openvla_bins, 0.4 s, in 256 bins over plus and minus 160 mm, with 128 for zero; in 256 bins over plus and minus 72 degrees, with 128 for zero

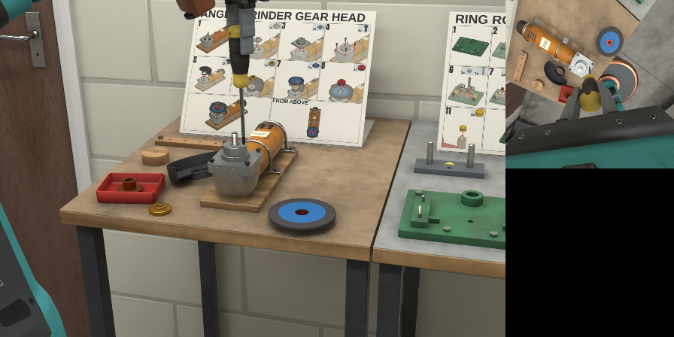R -19 -201 1132, 2 93 38, 47 32 -82, 31. Camera 532, -3 -93 -38

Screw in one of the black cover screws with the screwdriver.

130 143 126 129 127 127 50
